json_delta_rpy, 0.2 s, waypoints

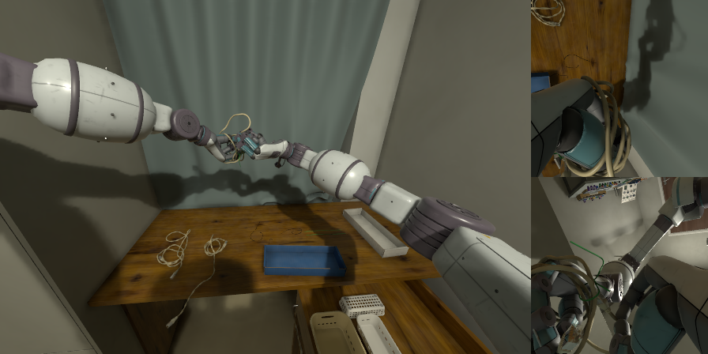R 797 90 676, 21 77 61, -92 37 -15, 0, tips 24 46 134, 28 64 136, 9 56 79. L 884 95 620, 63 -77 9, -24 -9 97, 0, tips 14 -50 153, 30 -58 153, 6 -64 155. Base. Head 0 23. Camera 179 0 769, 92 0 -39, 0 -100 0

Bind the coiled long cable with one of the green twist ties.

{"right": {"position": {"x": 2.9, "y": 2.0, "z": -5.6}, "thumb": {"thumb_x": 1.8, "thumb_y": 9.5, "thumb_z": -4.9}, "index": {"index_x": 2.0, "index_y": -8.9, "index_z": -5.9}, "middle": {"middle_x": 0.0, "middle_y": 0.0, "middle_z": -0.1}}, "left": {"position": {"x": 0.0, "y": 0.2, "z": 0.0}, "thumb": {"thumb_x": 7.9, "thumb_y": -9.7, "thumb_z": -2.0}, "index": {"index_x": -0.4, "index_y": 1.4, "index_z": -0.2}, "middle": {"middle_x": 0.6, "middle_y": 5.2, "middle_z": -2.0}}, "base": {"forward": -0.2, "left": -0.1, "turn_left": 0.0}}
